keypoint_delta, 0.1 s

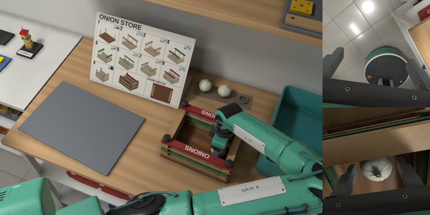R 233 1010 542, 0 100 -1, -42 -1 -91, 70. L -701 849 522, 0 100 0, 91 0 40, 110. Base. Camera 1060, 2 81 58, 100 -2 0

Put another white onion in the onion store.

R501466500500500501500501501 L500500499500500501500500501 B500500500
